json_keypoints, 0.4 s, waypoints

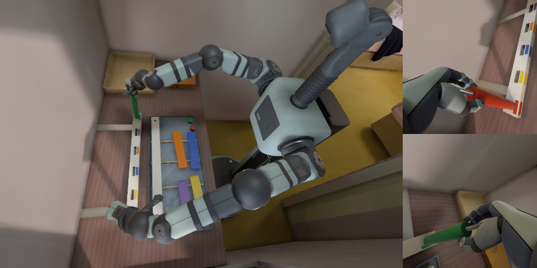R 667 -253 1004, 0 0 -100, 54 -84 0, 23, tips 7 18 104, 19 56 105, 4 50 103, -9 36 47. L 665 278 1003, 0 0 -100, -86 52 0, 21, tips 14 -21 105, 19 -54 105, 6 -54 105, -9 -37 47. Base. Camera 546 391 1727, -22 -49 -84, -98 11 19
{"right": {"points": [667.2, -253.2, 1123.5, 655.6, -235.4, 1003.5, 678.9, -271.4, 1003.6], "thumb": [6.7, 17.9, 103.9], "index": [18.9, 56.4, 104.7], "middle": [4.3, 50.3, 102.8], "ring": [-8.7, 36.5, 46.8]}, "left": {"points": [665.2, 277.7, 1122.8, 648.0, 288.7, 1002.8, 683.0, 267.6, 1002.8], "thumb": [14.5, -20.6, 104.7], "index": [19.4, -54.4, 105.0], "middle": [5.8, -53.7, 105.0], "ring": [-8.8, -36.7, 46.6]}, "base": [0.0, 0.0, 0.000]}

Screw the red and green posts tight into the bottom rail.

{"right": {"points": [668.6, -251.4, 1124.1, 653.1, -227.0, 1004.0, 684.7, -275.7, 1004.1], "thumb": [14.2, 13.7, 104.5], "index": [18.8, 65.1, 104.7], "middle": [5.2, 66.0, 104.5], "ring": [-8.7, 35.5, 50.8]}, "left": {"points": [666.9, 276.5, 1123.9, 660.8, 287.1, 1003.8, 675.2, 265.5, 1003.9], "thumb": [15.9, -44.2, 96.5], "index": [18.4, -41.9, 100.7], "middle": [4.8, -42.4, 100.2], "ring": [-8.8, -36.7, 46.5]}, "base": [-0.1, 0.0, 0.000]}
